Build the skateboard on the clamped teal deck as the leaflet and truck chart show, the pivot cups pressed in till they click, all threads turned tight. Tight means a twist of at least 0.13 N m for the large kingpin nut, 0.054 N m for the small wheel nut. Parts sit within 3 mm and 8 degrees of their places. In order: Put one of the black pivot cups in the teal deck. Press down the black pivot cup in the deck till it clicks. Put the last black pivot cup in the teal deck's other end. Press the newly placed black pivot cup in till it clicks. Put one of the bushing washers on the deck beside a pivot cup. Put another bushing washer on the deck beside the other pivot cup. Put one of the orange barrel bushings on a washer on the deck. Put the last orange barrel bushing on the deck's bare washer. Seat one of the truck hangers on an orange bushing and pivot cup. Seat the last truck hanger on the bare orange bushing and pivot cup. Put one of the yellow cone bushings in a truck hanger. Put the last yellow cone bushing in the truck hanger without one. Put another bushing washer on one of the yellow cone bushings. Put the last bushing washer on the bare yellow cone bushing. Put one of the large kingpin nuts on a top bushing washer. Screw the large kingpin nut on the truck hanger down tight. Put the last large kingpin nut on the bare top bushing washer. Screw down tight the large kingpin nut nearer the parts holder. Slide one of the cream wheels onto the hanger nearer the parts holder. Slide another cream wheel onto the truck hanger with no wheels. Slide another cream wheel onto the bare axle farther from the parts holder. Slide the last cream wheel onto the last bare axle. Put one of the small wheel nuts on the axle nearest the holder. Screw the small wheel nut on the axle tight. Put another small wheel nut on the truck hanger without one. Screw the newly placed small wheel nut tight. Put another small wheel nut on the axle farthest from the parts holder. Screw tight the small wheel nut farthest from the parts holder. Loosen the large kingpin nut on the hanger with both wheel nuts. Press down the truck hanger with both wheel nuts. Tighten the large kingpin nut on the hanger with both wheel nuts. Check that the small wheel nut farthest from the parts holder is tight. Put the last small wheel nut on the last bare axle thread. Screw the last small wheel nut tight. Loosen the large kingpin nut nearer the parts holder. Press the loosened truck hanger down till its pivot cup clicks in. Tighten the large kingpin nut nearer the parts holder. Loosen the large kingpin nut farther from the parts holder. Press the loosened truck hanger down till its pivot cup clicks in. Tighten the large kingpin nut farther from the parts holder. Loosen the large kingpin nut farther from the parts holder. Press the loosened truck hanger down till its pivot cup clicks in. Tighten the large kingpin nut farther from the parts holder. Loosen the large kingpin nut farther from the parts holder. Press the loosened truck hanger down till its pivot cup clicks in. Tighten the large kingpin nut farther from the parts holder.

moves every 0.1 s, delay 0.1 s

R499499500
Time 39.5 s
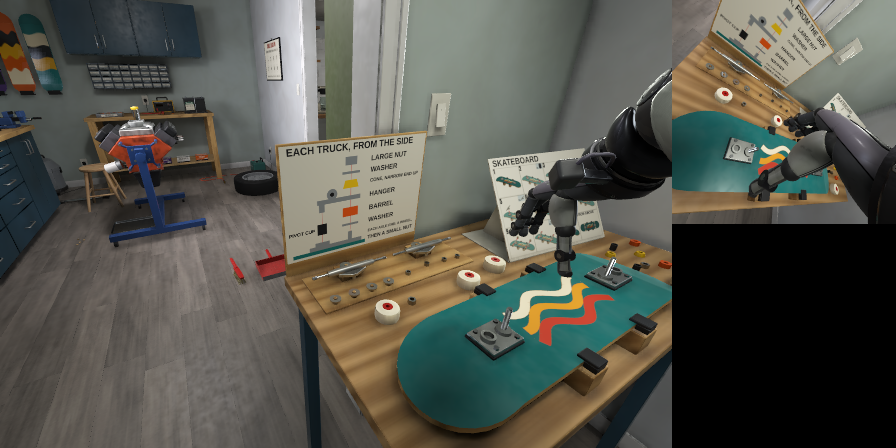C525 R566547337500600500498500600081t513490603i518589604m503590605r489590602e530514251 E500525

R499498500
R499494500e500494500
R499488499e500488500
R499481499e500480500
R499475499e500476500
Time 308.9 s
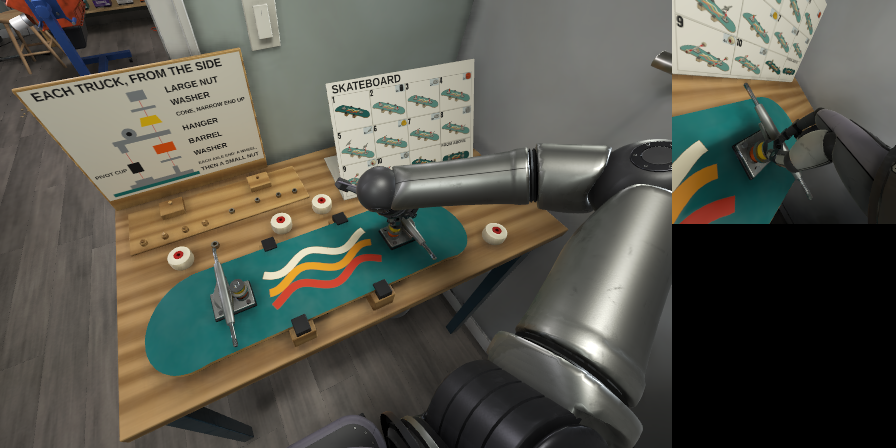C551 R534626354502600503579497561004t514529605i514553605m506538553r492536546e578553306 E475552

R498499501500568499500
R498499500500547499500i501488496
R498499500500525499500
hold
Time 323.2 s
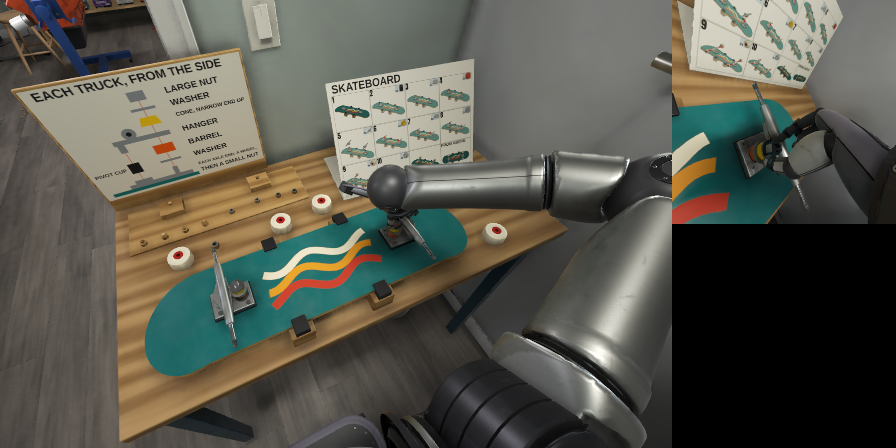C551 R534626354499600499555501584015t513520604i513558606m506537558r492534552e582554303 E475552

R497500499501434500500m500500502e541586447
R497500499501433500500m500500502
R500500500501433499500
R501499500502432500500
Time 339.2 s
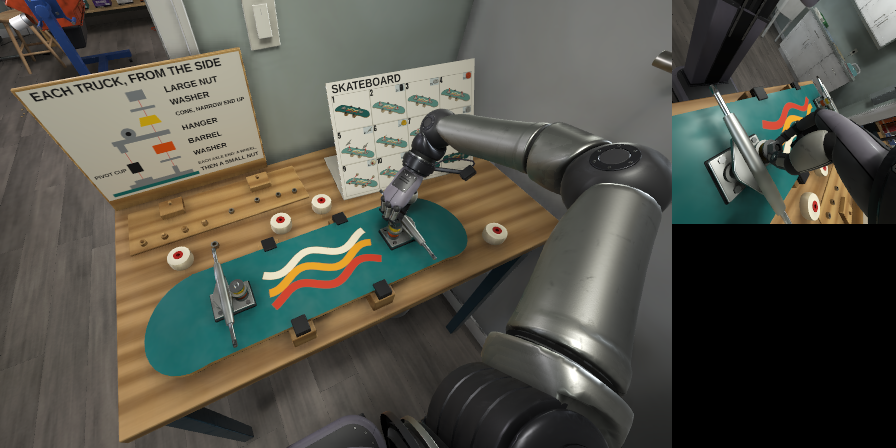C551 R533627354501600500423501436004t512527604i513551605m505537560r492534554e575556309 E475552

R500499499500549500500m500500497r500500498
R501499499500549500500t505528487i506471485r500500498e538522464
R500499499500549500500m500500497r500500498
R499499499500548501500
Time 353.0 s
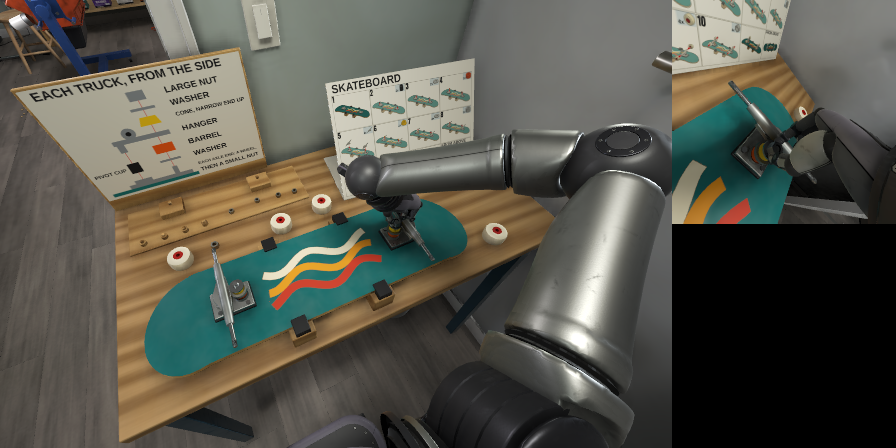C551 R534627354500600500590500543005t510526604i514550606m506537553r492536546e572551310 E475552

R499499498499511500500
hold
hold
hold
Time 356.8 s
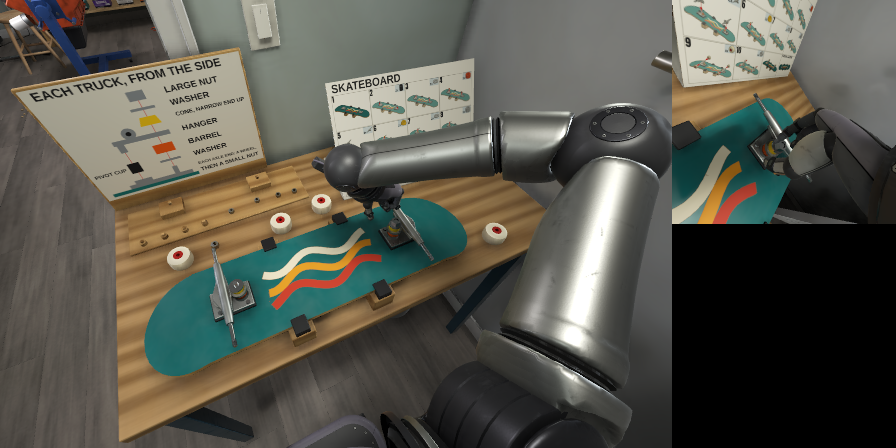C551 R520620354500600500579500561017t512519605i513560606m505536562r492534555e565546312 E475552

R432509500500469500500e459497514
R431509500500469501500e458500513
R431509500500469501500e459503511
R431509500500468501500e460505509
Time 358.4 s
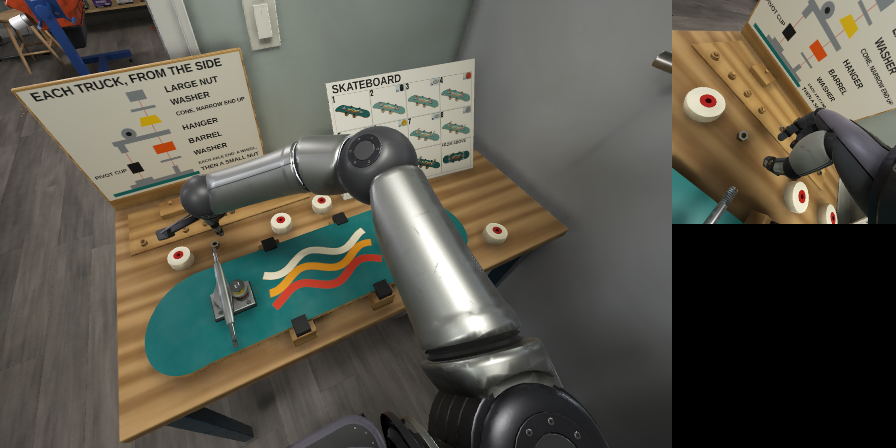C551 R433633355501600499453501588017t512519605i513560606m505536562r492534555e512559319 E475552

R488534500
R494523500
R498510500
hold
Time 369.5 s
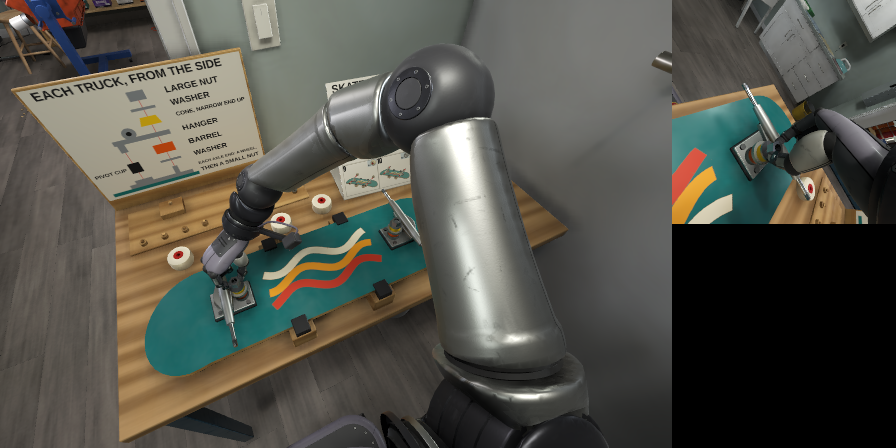C551 R454625317497600499424497436004t512527604i513550605m505538553r492536547e522534312 E475552

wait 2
R499500499500523500500t504528487i506472485
R499500499500546500500t503524490i505475488
R499499499500565500500t502522491i504478490
R499500499500571500500t502520493i504480492
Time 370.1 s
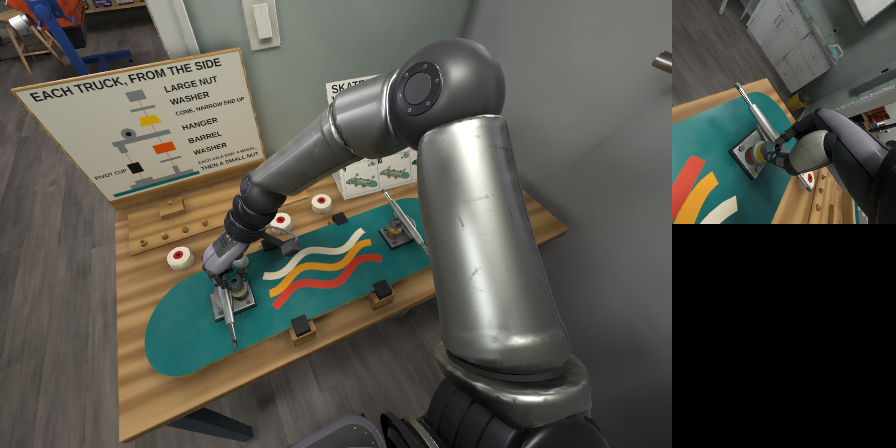C551 R453625317496600500412497452005t513526604i513549605m505538552r492536546e524532310 E475552

R499500499500573500500t502519494i503482493e503487490
R500500499500573499500t503518494i503483493
R501500500500573499500i503485494e477494491
R501500500501573499500t505518494i503486494
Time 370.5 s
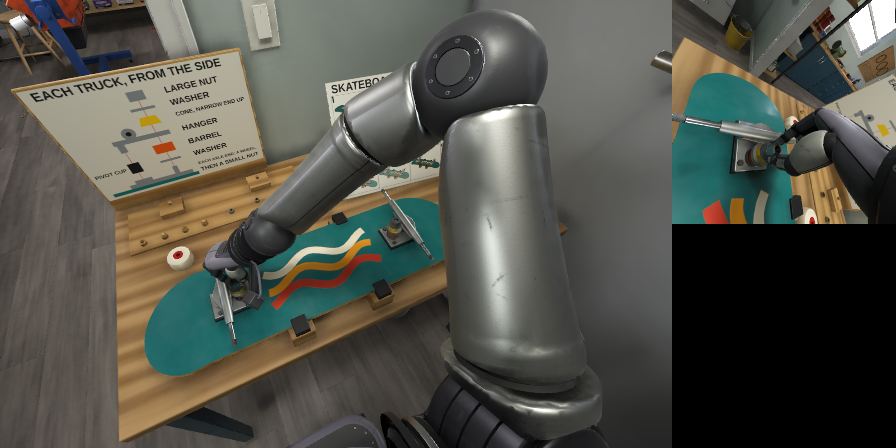C551 R453625317497600502405497531006t510525604i513549605m505537552r492536546e526527307 E475552

R501500499501574499500t505517495
R500500499501574500500
R500500498501573500500i501486495
R500500498501573500500
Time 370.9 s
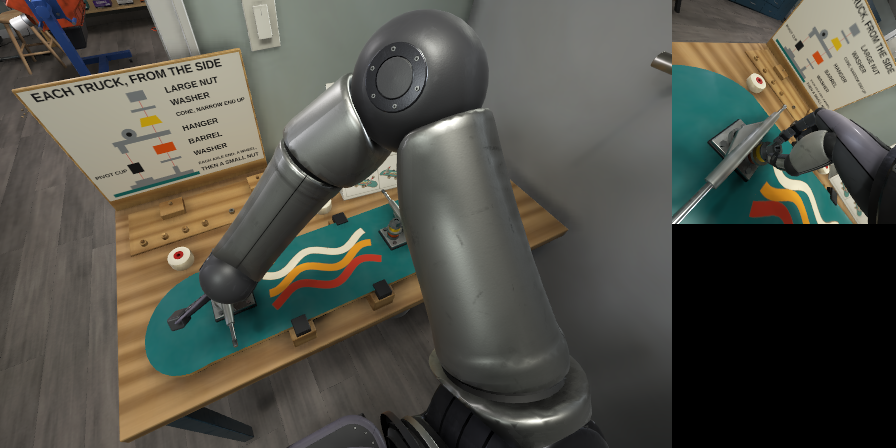C551 R454626317500600503460498592006t511525604i515549605m505537552r492536546e513526302 E475552

R499500498500573499500
R499500498500573499500
R499500498500573500500
R499500498500573500500t505516495
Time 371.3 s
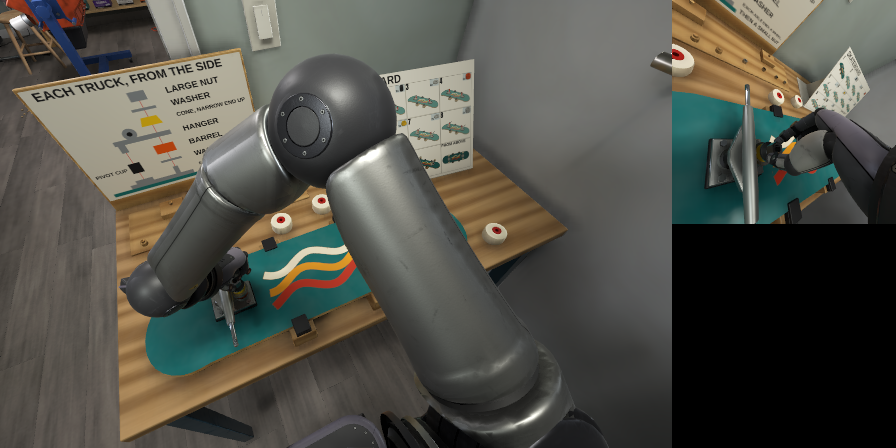C551 R454626317502600502541497591005t511526604i514550606m505537552r492536546e499532299 E475552

R499500498500573500500
R499500499500573500500
R498500499500573500500
R498500499500569500500e502532518
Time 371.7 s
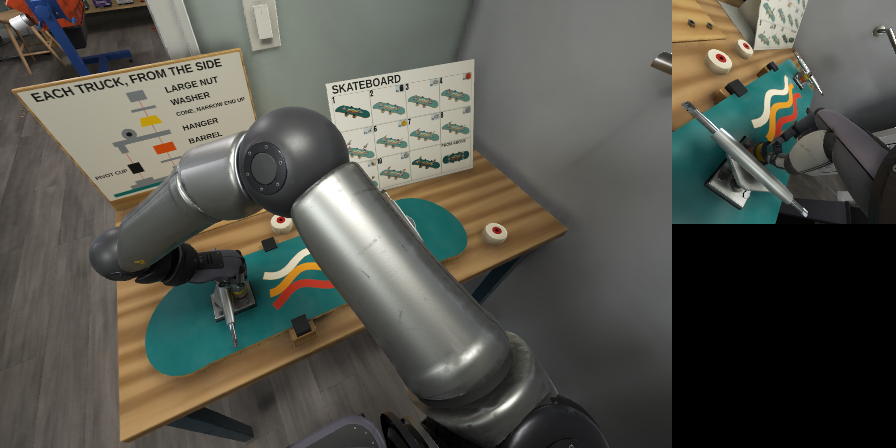C551 R454626317503600500595497530005t512526604i514550606m505537552r492536546e492542301 E475552

R499500499500550500500
hold
R499500500500510500500
hold
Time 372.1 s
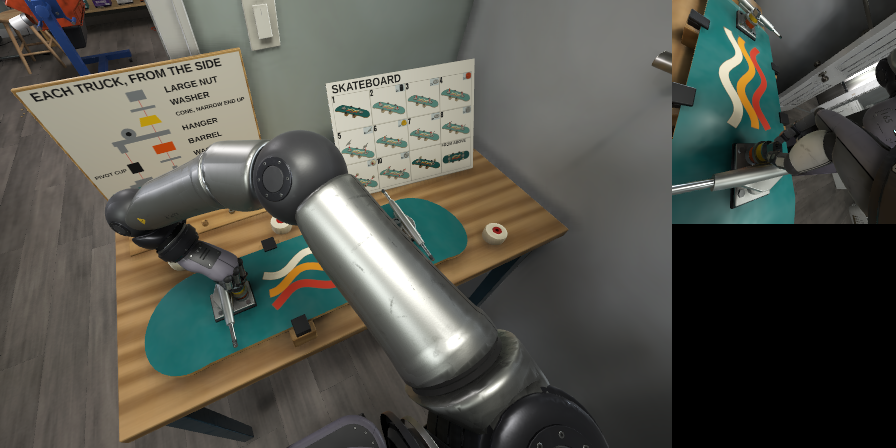C551 R454626317503600498595497468005t513527604i514551606m505537552r492536546e493550305 E475552

Rt505515495
hold
R499500499500499501500t502508498i500492497
R499500499501498502500t499500500i500499500
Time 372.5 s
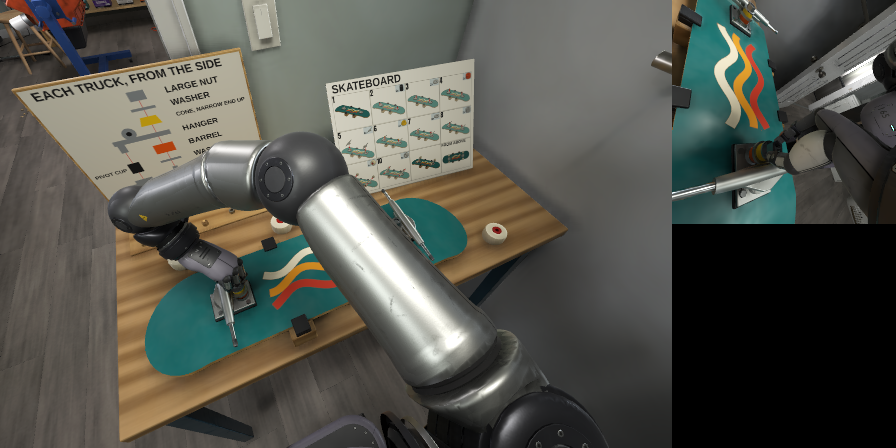C551 R454626317503600498594497466005t513527604i514551606m505537552r492536546e493551306 E475552

R500500499502486503500t499498500i500501500
R500500499502466503500t499497500i500502500
R500500499501447501500t499496500i500503500
R500499499500437500500t500493500i500508499m500499502r500499502
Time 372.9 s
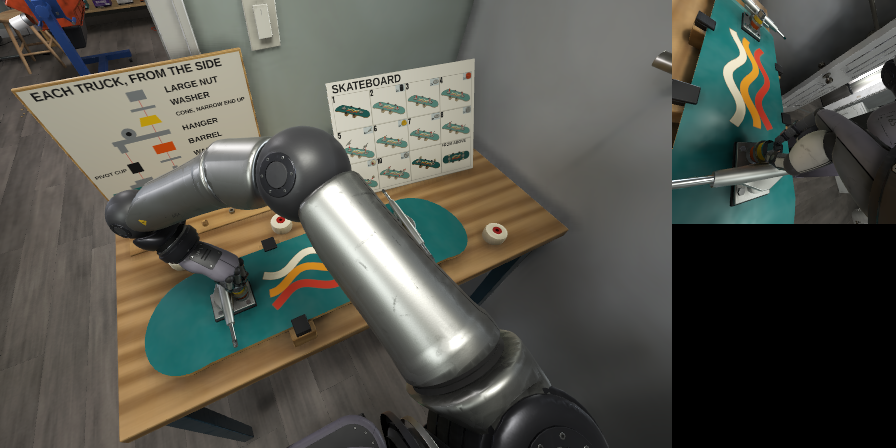C551 R454626317500600499598500480008t513525605i514553607m505537552r492536546e494548305 E475552

R500499499500434499500t500496500m500499506r500499504
R500499500500433500500i499504499m500498506r500499504
R500499500500433500500i499500500m500499506r500499505
R500499500500433500500m500500505r500499505
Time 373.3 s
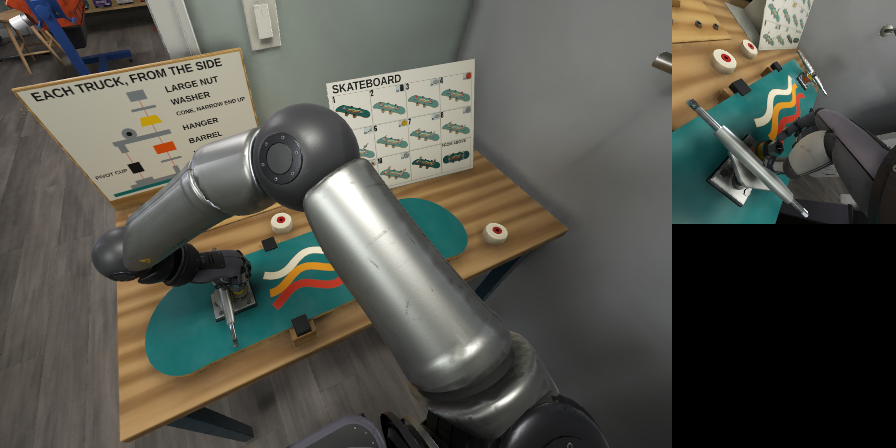C551 R454626317500600500586500551016t513520605i514560606m505536557r492535550e496541303 E475552

R500499499500433500500m500501504
R500499499500433500500m500500502r500500503
R500499498500433500500m500501501
R500499498500433500500
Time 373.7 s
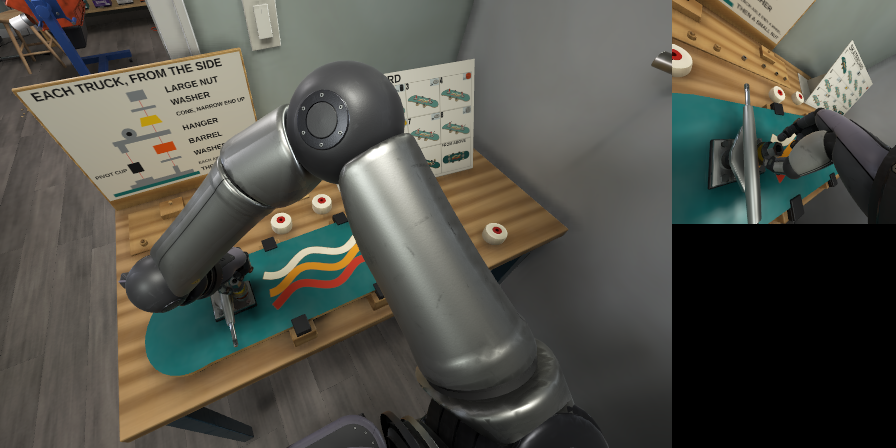C551 R454626317500600500526500597016t513520605i513559606m505536562r492534555e504533303 E475552

R500499498500433500500
R500499499500433500500
R500499499500433500500
R500500499500434500500
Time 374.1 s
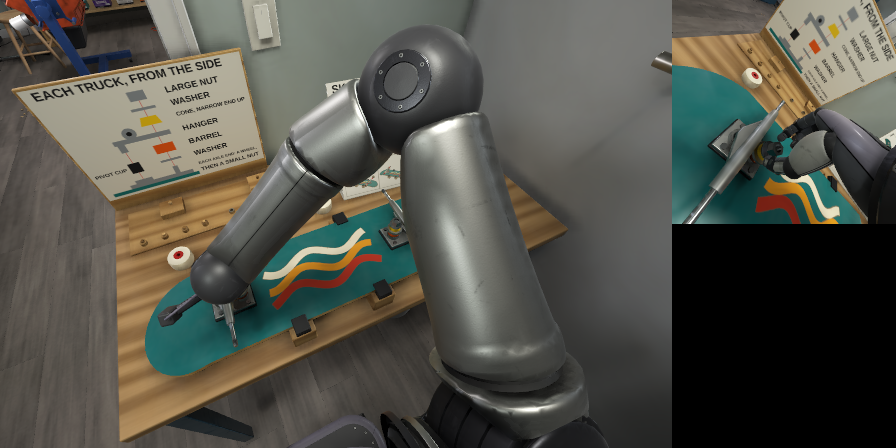C551 R454626317501600500451500587016t513520605i513559606m505537562r492534555e518529307 E475552

R499500499500434501500
R499499500500433501500
R499498500500433501500
R499498500500433500500
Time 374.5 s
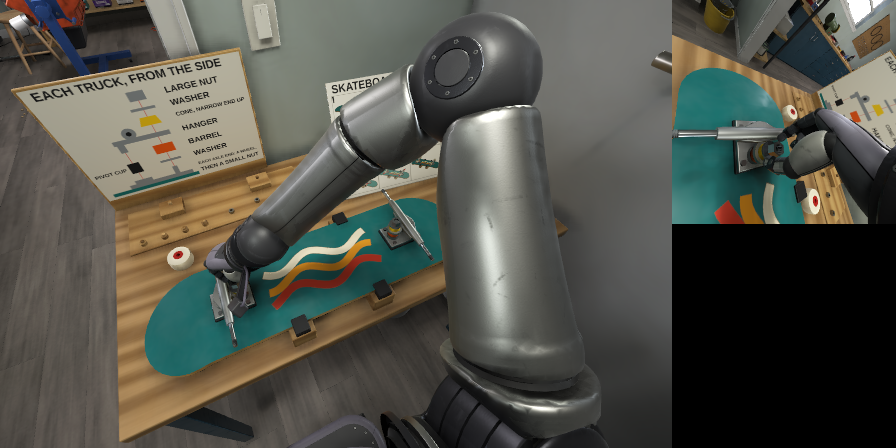C551 R453626317500600500404500528016t513520605i513559606m505537562r492534555e526527307 E475552

R500499499500433499500
R501500499499433499500
R502500499499445499500e476518506
R502500499499465499500
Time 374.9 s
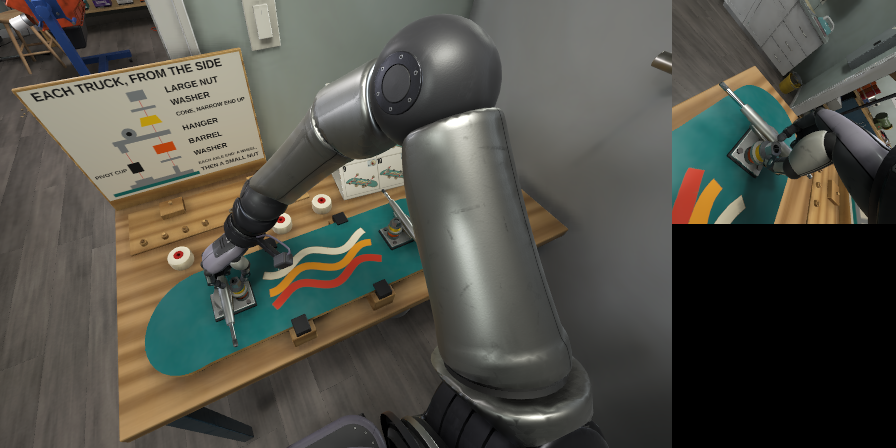C551 R453626317499600501412500453016t513520605i513559606m505537562r492534555e518528306 E475552

hold
hold
hold
hold
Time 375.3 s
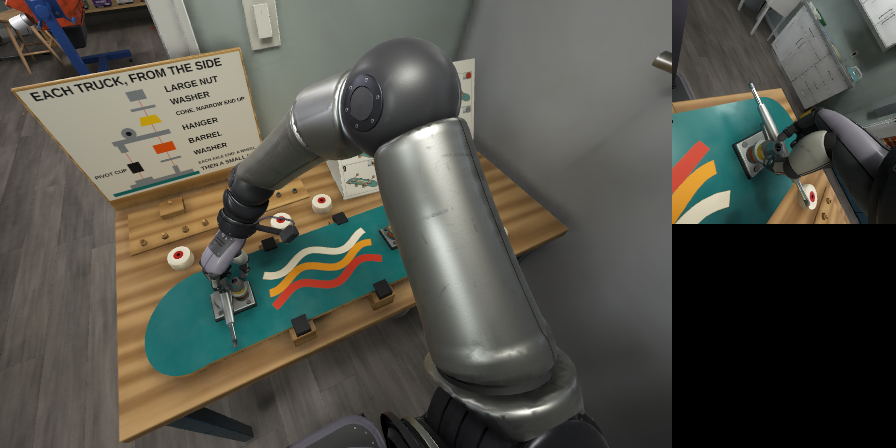C551 R454626317500600500430500428016t513520605i513559606m505537562r492534555e514531307 E475552

R499499499500501500500t500504500i500494500
R499499499500502500500t500505500i500493500
Rt500505500i500493500
R499499499500502500500t500505500i501493500
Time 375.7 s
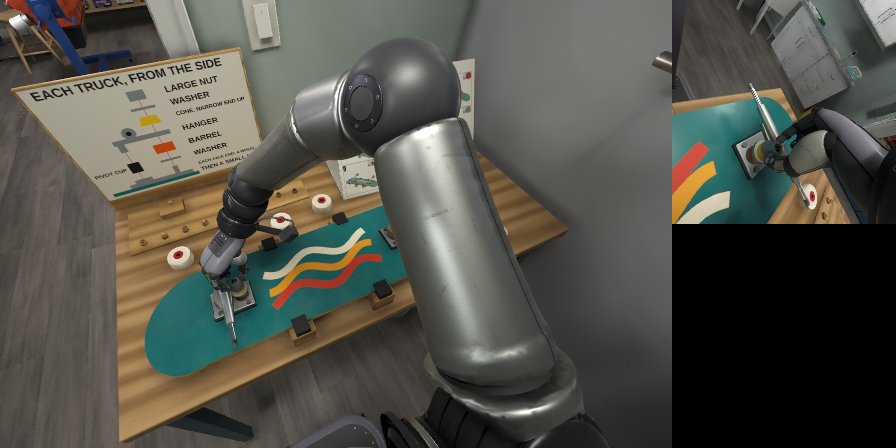C551 R454625317500600500430500429010t513523605i513554606m505537562r492534555e513531307 E475552

R500500499500502500500t500504500i501493500
R500500499500506500500t500501500i500496499
R500500499500521500500t501506498i501492497r500500499
R500500499500540500500t501512496i502488495m500500497r500500497
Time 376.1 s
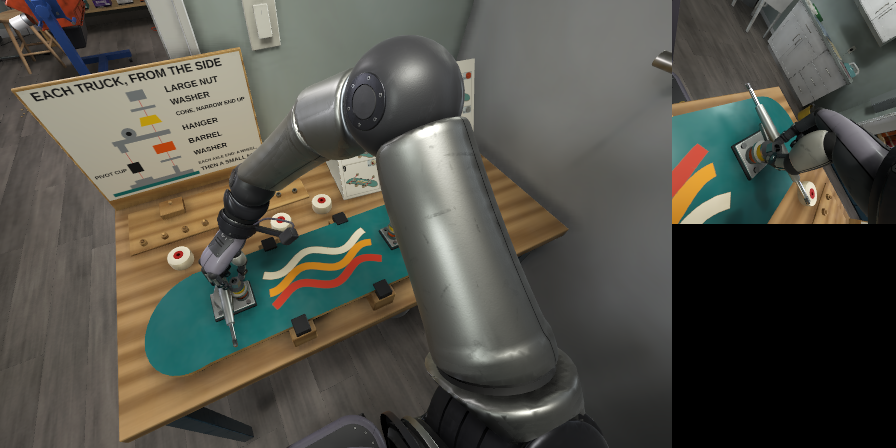C551 R454625317500600500426500432007t513524605i513551606m505537562r492534555e514531307 E475552

R500500499500555500500t502515495i503485494
R500499499500563500500t502515495
R500499499500566500500t503516495m500500497r500500498
R501499499500567500500t503515496r500500498e528505511
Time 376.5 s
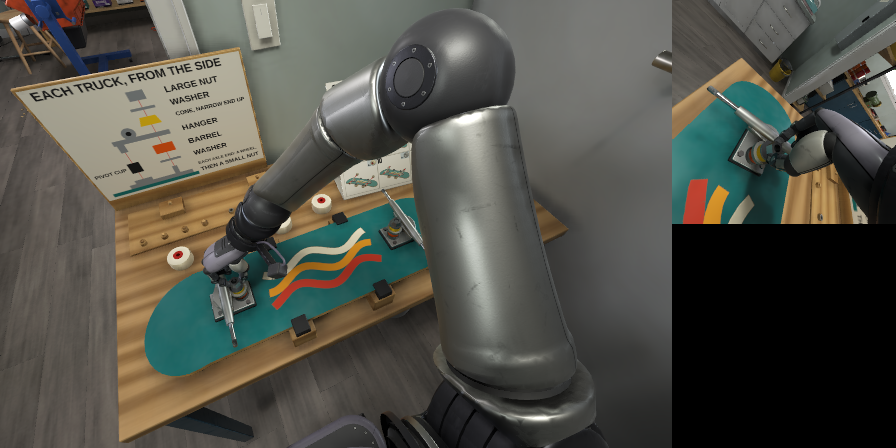C551 R453626317500600500401500487005t511525604i515549605m505537559r492534553e520527305 E475552

R501500499500568499500m500500497r500500498
R501499499500568499500t505515496m500500497r500500498
R501499498500568499500e481510504
R500499498501567500500t506515495m500500498r500500498
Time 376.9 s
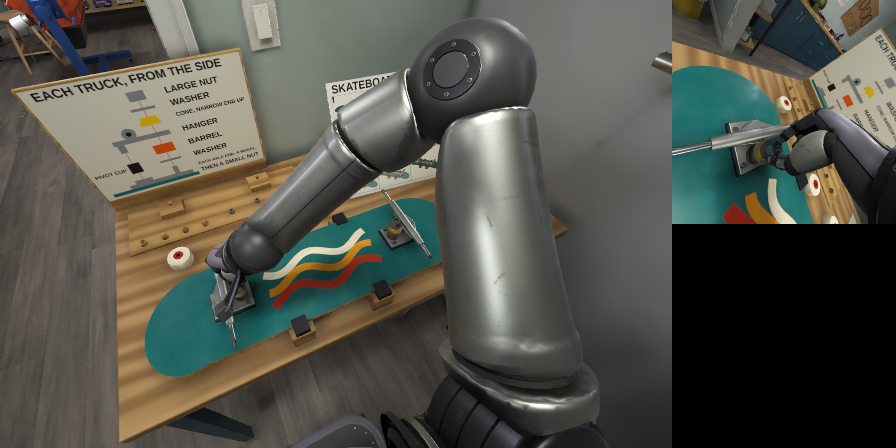C551 R454626317501600499420501560005t511526604i515549606m505537556r492534550e526529308 E475552

R500499498501567500500
R499499498501567500500m500501498r500501498
R499499497501568500500
R498500497501568500500
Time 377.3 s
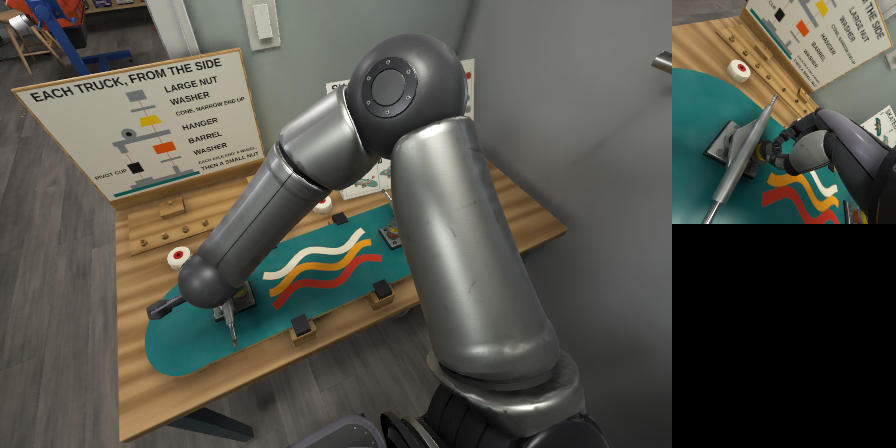C551 R454626317500600499485501599006t513526604i515550606m505537554r492535548e514531307 E475552

R498500497501568500500
R498499498500567500500r500501499
R498499498500567500500
R498499498500568500500
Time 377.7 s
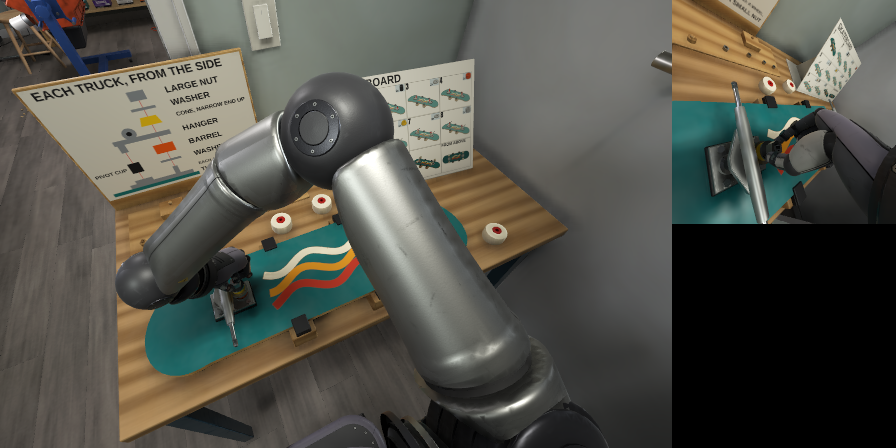C551 R455626317500600500559500581006t513526604i515550606m505538553r492535547e501536304 E475552

R497500498500568500500
R497500499500568500500
R497499499500568501500
R498499499501564501500
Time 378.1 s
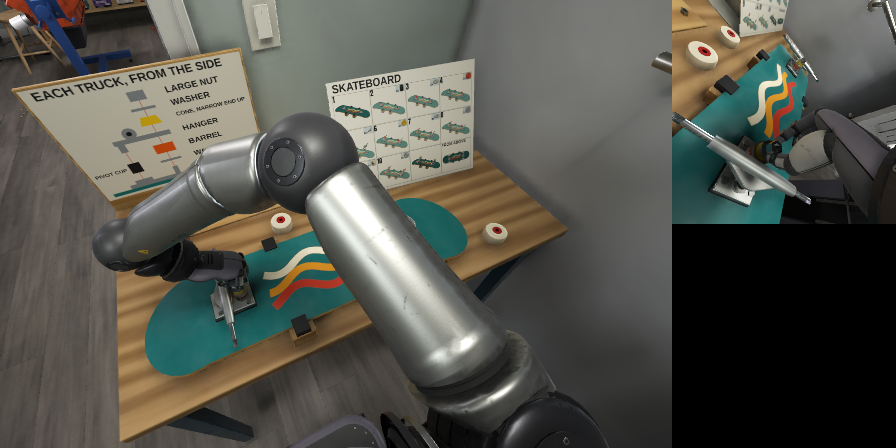C551 R454626317500600499599500516006t513526604i515550606m505538553r492536547e495545305 E475552

R498499500500546500500
R498499500500525500500t505514495
hold
hold
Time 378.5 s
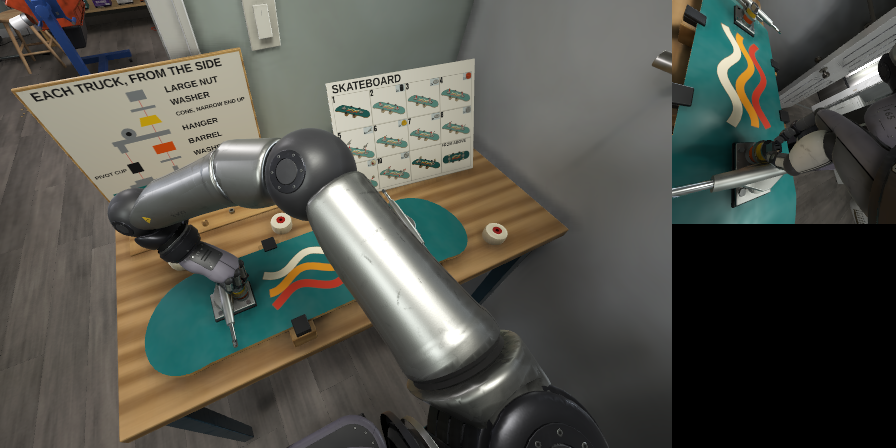C551 R454626316500600499594499467006t514526604i515550606m505538553r492536547e495551307 E475552

hold
R499499500501499501500t502511497i500488496
R499499500501494501500t501504499i500496499
R499499500500476501500t499499500i500501500
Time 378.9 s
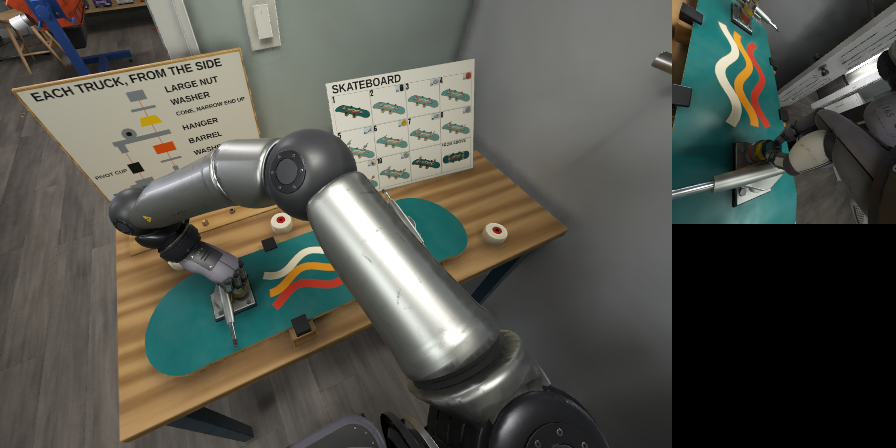C551 R454626316500600500594500467006t515526604i514551606m505538553r492536547e495551307 E475552

R499499500500456500500t500498500i501502500
R500500500500442500500t500496500i501502500e499480490
R500500500500436500500t500495500i501503500
R500499500500434500500t499495500i500505499m500499504r500499504
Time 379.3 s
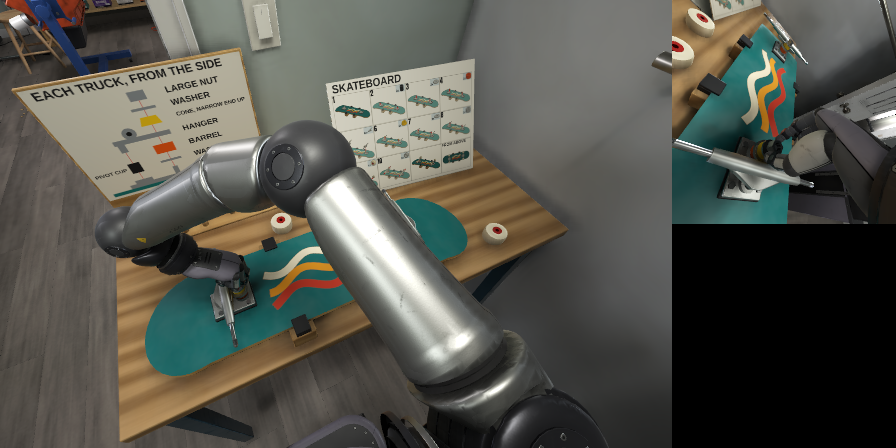C551 R454626317500600500599500514011t515523604i514555606m505538553r492536547e495548306 E475552

R500499500500433500500t499498500i499505499m500500505r500498505
R500499499501433500500t498499500i498503499m500500505r500498507
R500499499501434500500m500500505
R500499499500434500500m500499504r500500504
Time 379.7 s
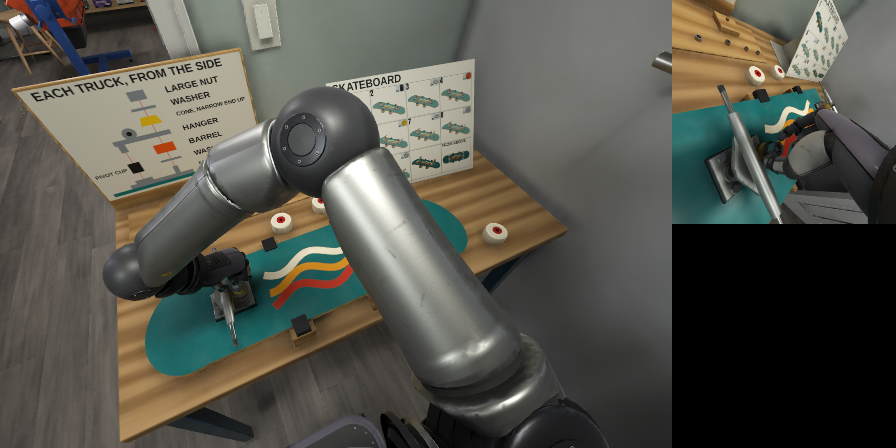C551 R454626317500600500561500579016t513520604i513559605m505537558r492534553e499539304 E475552

R500499499500434500500m500499504
R500499499500434500500m500500502
R500499498500434500500
R500499498500434500500
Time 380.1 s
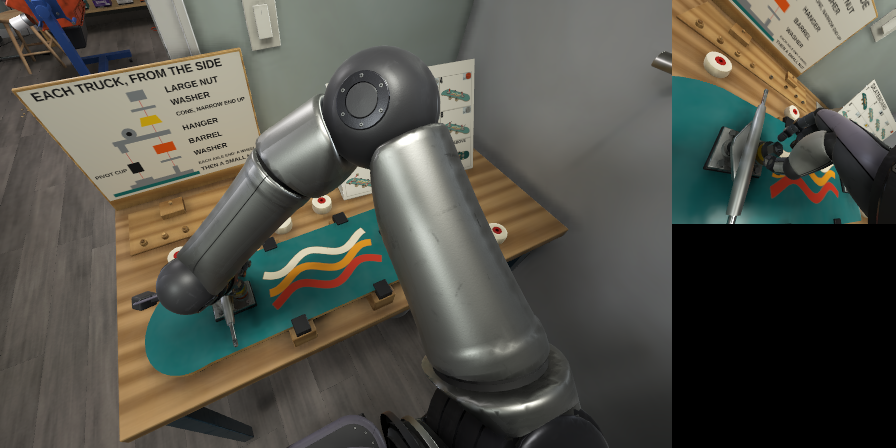C551 R454626317500600500490500599016t513520604i513559605m505537562r492534555e510532306 E475552

R499499499500434500500
R500500499500434500500
R500500499500434500500
R500500499500433500500
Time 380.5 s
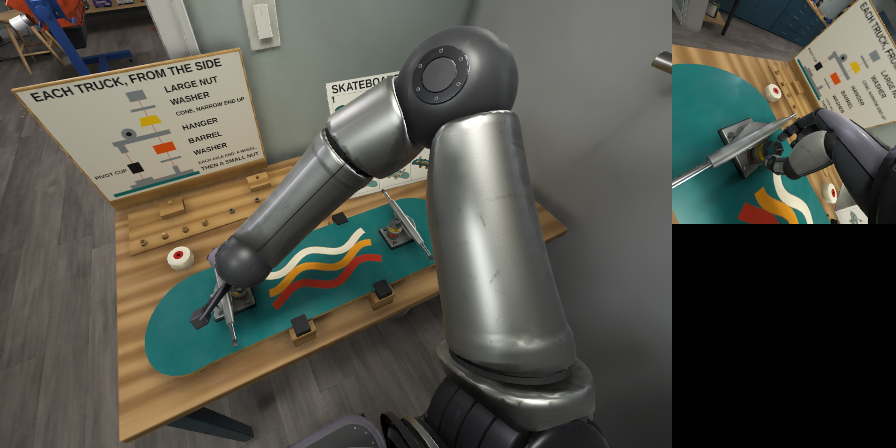C551 R454626317501600500424501565016t513520604i513559605m505537562r492534555e524530309 E475552

R499499500500433501500
R498498500500434501500
R499498499500434501500
R500498499499434500500
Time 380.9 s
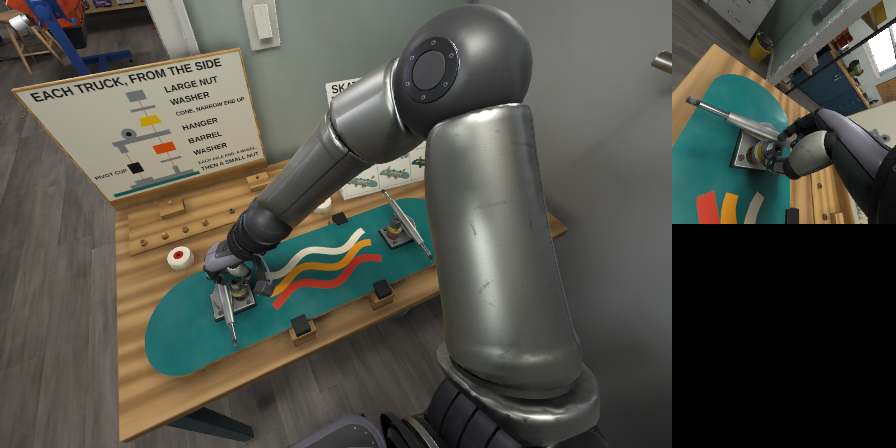C551 R453626317500600501400500494016t513520604i513559605m505537562r492534555e523526306 E475552

R501500499499437499500
R502500499499455499500
hold
hold
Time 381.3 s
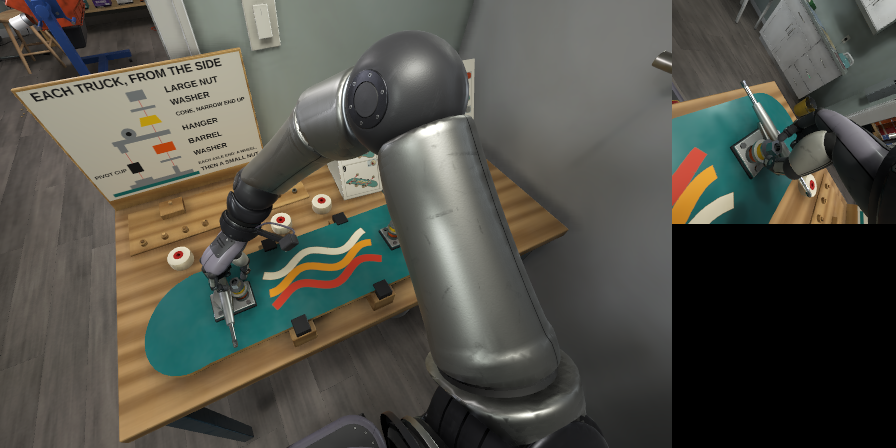C551 R454626317500600500424500435016t513520604i513559605m505537562r492534555e514530306 E475552

R500499498500498500500
hold
hold
Rt500504500i500496500
R499499499500502500500
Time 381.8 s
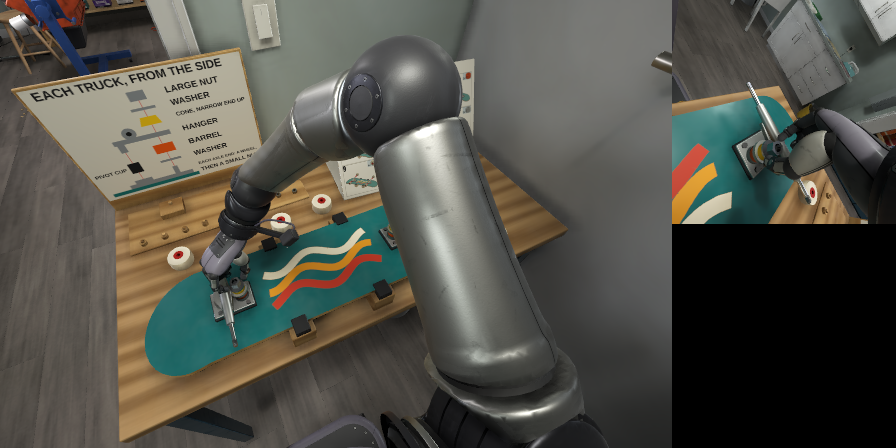C551 R454626317500600500427500432016t513520604i513559605m505537562r492534555e513531306 E475552

Rt500504500i500496500
R500499499500502500500t500504500i500496500
R500499499500502500500i500496500
R500499499500505500500t500499500i500496500
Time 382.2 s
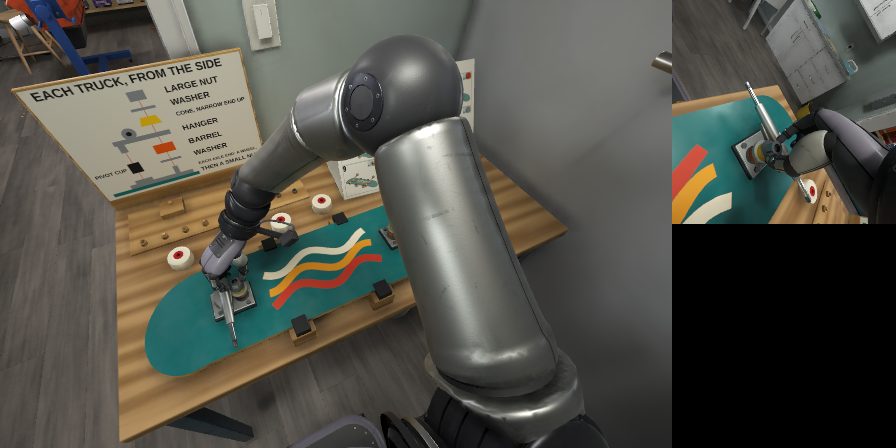C551 R454626317500600500426500433010t513524604i513555605m505537562r492534555e514531306 E475552

R499499499500521500500t500498500i500496500
R499500499500539500500i500495500e514486493
R500500499500555500500t500505499i500496499
R501500499500563500500t501512497i501492497m500500498r500500498
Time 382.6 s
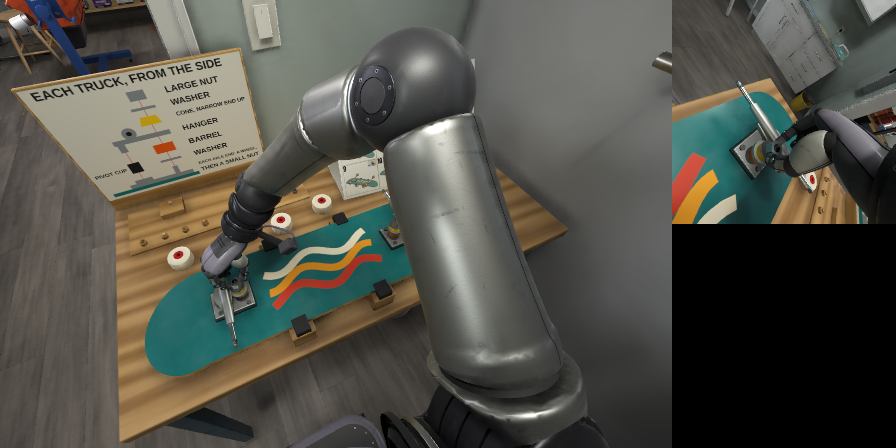C551 R453626317499600500414500448009t512523604i513551606m505537562r492534555e516529305 E475552

R501499499500566500500t502517495i502489495m500500497
R502500499500566499500r500500497
R502499499500566499500i502489496m500500497
R501499499500567499500t504515496m500500497r500500498
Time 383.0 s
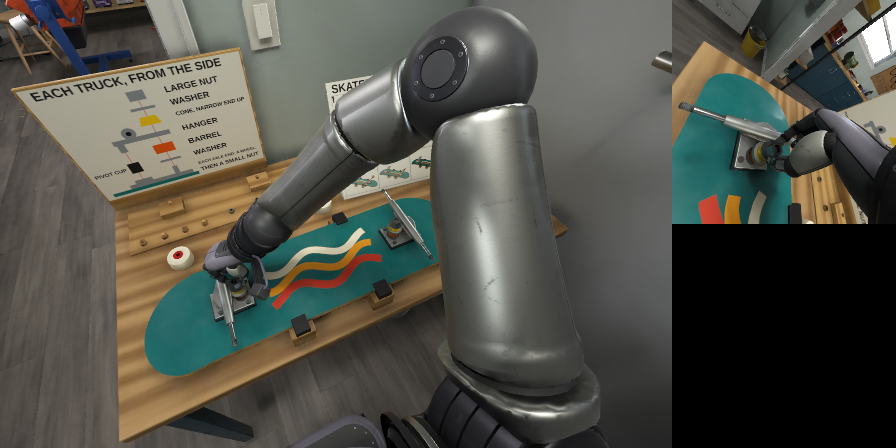C551 R453626317500600500402500519006t511525604i513550605m506537560r492534553e526527307 E475552

R500499499501567500500t504513496i502487495r500500498
R499499499501567500500t503513497m500500497r500500498
R499499498501567500500
R499499498501567500500m500500498r500500498
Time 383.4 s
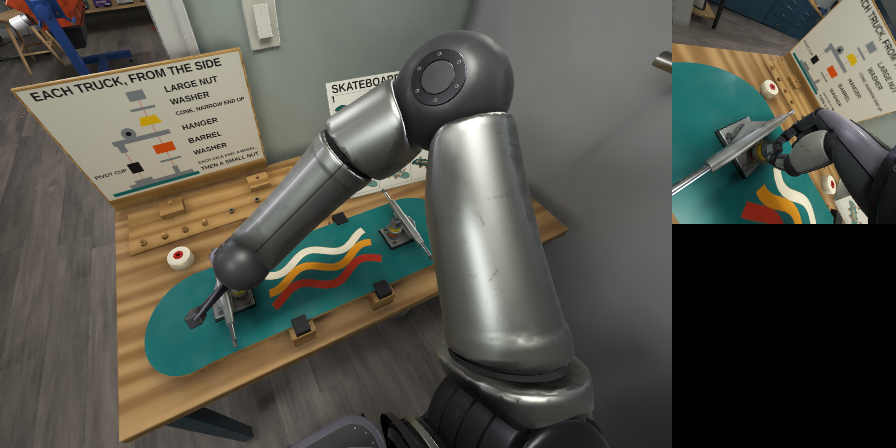C551 R454626317501600499443501582006t513526604i513551605m506537557r492534551e522531310 E475552

R499499498501567500500t502514496m500500498r500500498
R499499498501567500500
R499499498501567500500
R498499498501567500500m500501498r500501499
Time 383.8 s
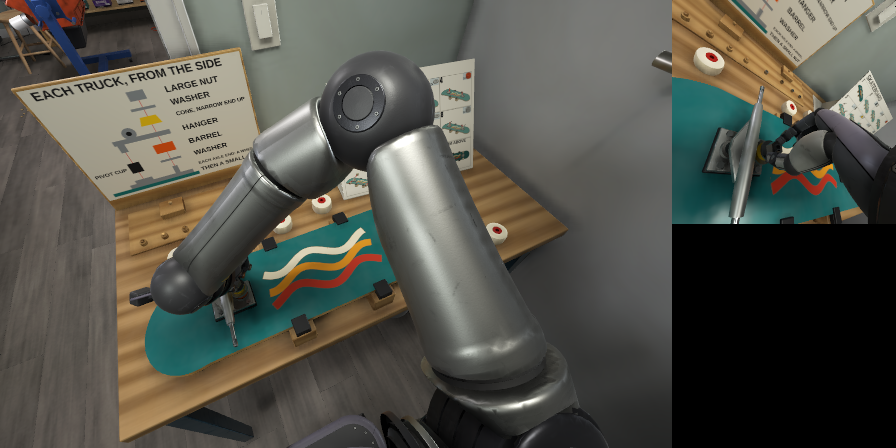C551 R454626317500600499516500599006t512526604i513550605m506537554r492534549e507534306 E475552

R498499498500567500500
R498499498500566500500
R498499498500566500500
R498499499501566500500r500501499
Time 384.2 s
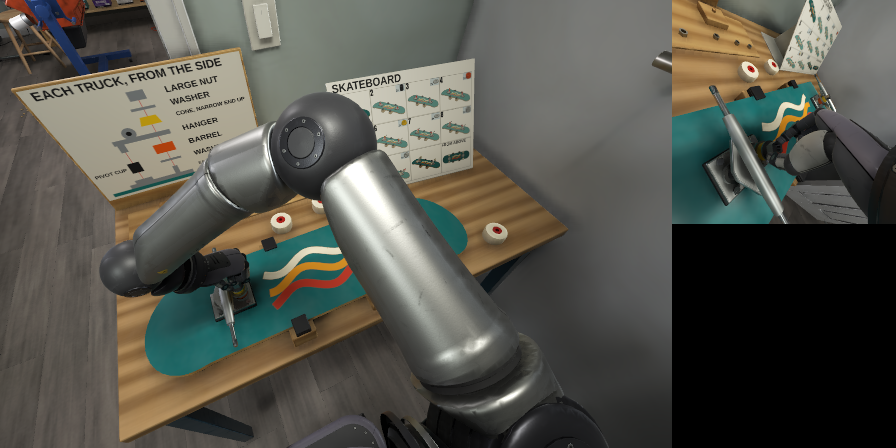C551 R454626317500600499581500559006t512526604i513551605m506538552r492535548e498542305 E475552

R498499499501567500500
R498499499500563500500
R499499499500545500500
R499499499500525500500
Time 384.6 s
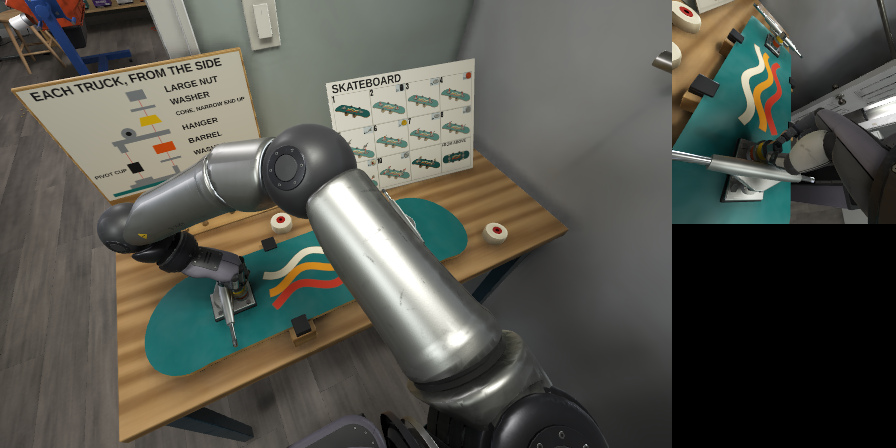C551 R454626317500600500599500487006t512526604i513551605m506538552r492536547e495550307 E475552

hold
hold
hold
hold
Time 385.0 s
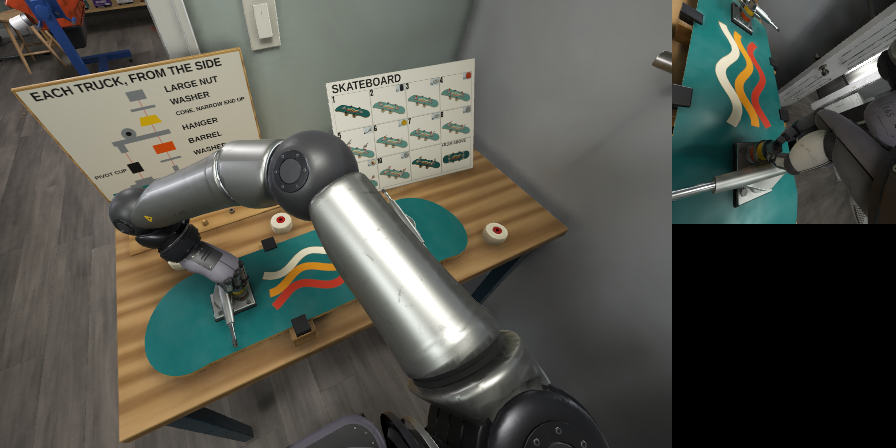C551 R454626316500600499594499466006t513526604i513551605m506538552r492536547e495552308 E475552

R499499499500498500500t501506498i501493498
R499499499500494500500t500499500i500499500
R499499499500475500500t500498500i500501500
R500499499500455500500t500497500i500502500
R500499499500440500500t500496500i500503500
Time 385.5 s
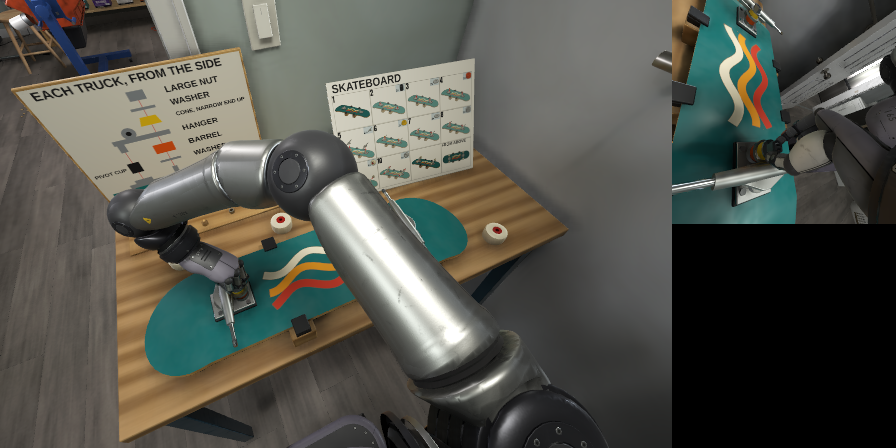C551 R454626316500600499597500474008t513525604i513553605m506538552r492536547e495551308 E475552

R500499499500434500500t500495500i500505500m500500502r500499502
R500499500500432500500m500498506r500499504
R500499500500432500500t500498500m500499507r500498505
R500499500500432500500m500499506r500499505
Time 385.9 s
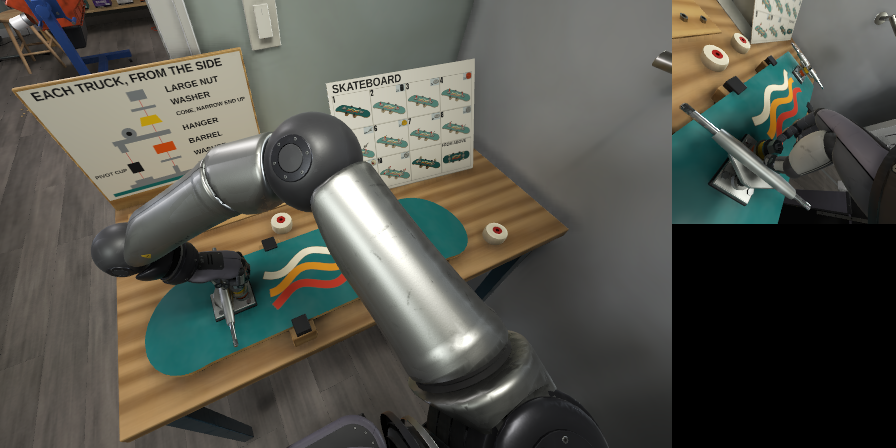C551 R454626317500600499590500544015t513521604i513557605m506538554r492535549e497545306 E475552

R500499499500432500500m500500505r500499504e526474501
R500499499500432500500r500500503
R500499499500432500500r500500502
R500500499500432500500
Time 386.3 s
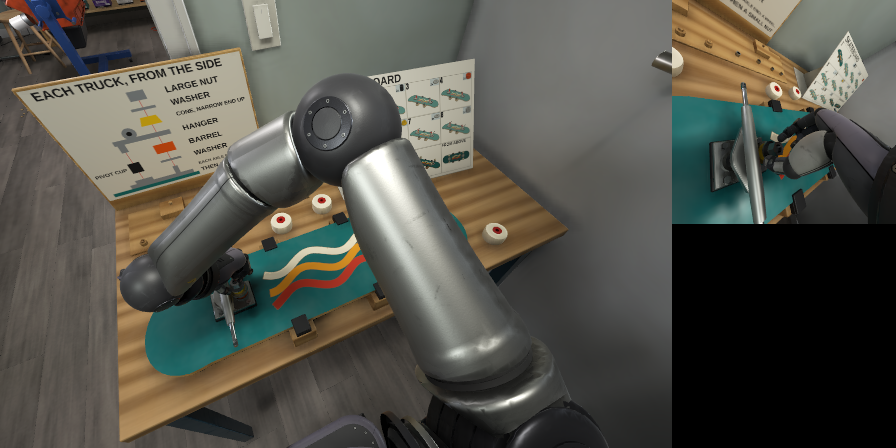C551 R454626317500600500532500595015t513520604i513559605m506536561r492534554e505536306 E475552

R500499499500432500500
R500499498500432500500
R500499498500432500500
R500500499500432501500
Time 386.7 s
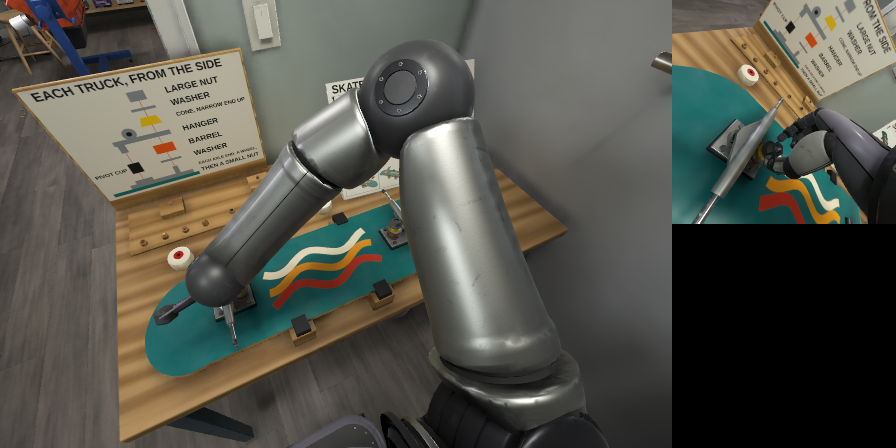C551 R454626317501600500456500590015t513520604i513559605m506536562r492534555e519532309 E475552

R500500499500432501500
R499500500500432501500
R498498500500432501500
R498498500500432500500
